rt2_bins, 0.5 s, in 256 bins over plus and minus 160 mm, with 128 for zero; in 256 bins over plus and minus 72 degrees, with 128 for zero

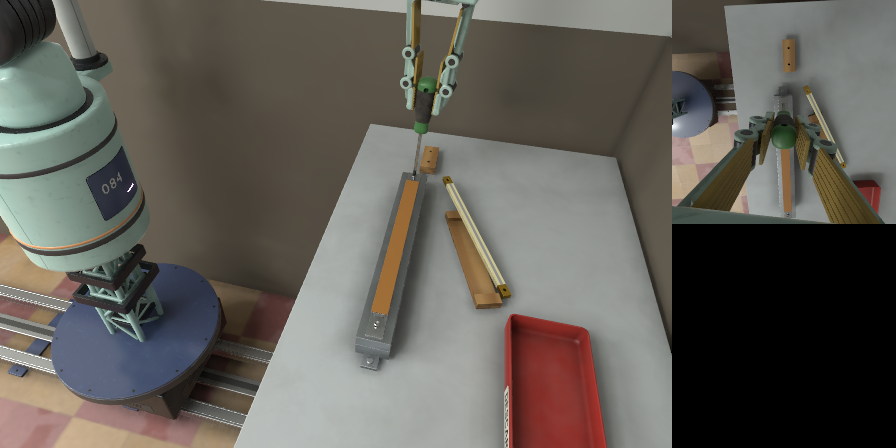R 769 95 222, -1 0 -100, 98 -18 0, 32. Camera 815 -641 600, -20 70 -68, 96 27 -1

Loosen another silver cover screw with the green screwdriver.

0 129 130 127 128 128 195 255
